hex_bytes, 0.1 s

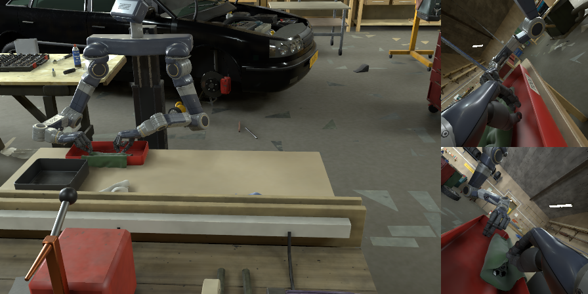R -615 861 1807, 64 76 -13, 76 -65 -4, 0, tips 14 43 124, 25 47 125, 4 50 125, -10 41 57, -21 41 52. L -488 895 1875, -42 89 -19, 91 42 -5, 7, tips 15 -36 124, 24 -58 125, 6 -58 125, -10 -40 66, -22 -39 59. Base. Camera 1744, 0 43 90, 100 1 0

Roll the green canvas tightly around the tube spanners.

800800800800800800FF7800800800800800800800800800800800800800800800800800800800800800EDE800800800800800800800800800800800800800800800800800800
